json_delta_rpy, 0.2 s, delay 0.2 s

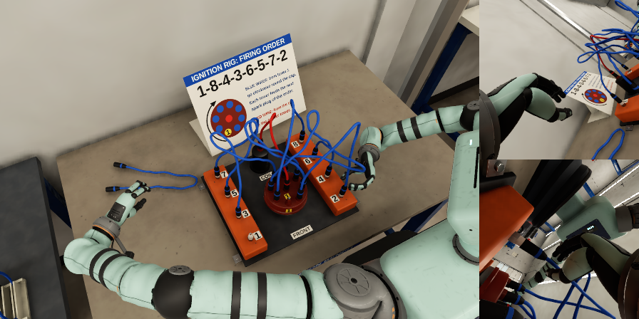R 359 -40 137, 0 100 4, -98 -1 20, 25, tips 13 21 104, 20 58 106, 5 58 105. L 523 513 240, 49 -57 -66, -40 52 -75, 22, tips 13 -22 105, 20 -57 105, 5 -57 105. Base. Camera 4 460 1052, 52 -22 -83, -43 -90 -3

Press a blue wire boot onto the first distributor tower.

{"right": {"position": {"x": 0.7, "y": -17.0, "z": 0.8}, "rotation": {"roll": -0.7, "pitch": -0.2, "yaw": 0.0}, "grip": 0.28, "middle": {"middle_x": -0.4, "middle_y": -0.9, "middle_z": 0.4}}}
